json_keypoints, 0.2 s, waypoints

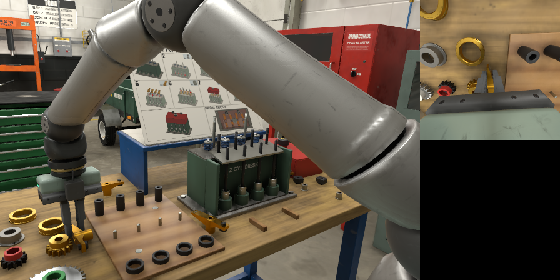R 577 268 10, -9 0 -100, 6 -100 0, 13. Base. Camera -55 367 366, 80 -54 -26, -55 -83 4
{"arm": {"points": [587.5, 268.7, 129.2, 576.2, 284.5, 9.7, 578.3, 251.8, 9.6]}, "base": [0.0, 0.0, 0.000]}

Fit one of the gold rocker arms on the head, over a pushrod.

{"arm": {"points": [587.0, 268.1, 135.7, 576.1, 277.6, 16.2, 577.4, 257.6, 16.1]}, "base": [0.0, -0.1, 0.000]}
